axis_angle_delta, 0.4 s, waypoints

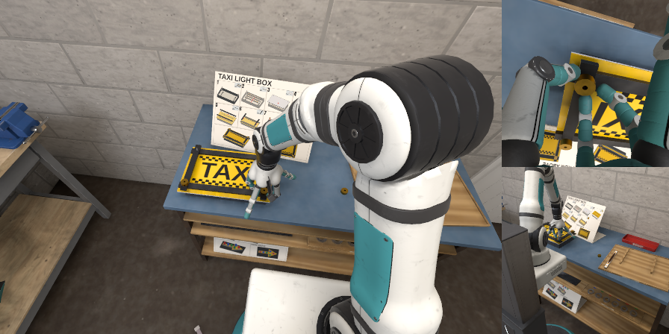R 450 214 89, 0 1 -100, 63 77 0, 30, tips 0 -23 146, 110 -35 132, 13 19 147, -14 19 146, -108 -35 133. Base. Head 8 53. Camera 15 198 796, 59 8 -80, 14 -99 0

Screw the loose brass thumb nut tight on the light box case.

position: 0.0 0.0 0.0; rotation: -0.01 -0.01 1.00 49.6; gripper: 3.0; thumb: 0.0 0.1 0.0; index: 0.3 -0.1 -0.3; middle: -0.1 -0.1 0.0; ring: 0.0 -0.1 0.0; little: -0.3 -0.1 -0.3
base: 0.0 0.0 0.0
head: -0.1 0.0
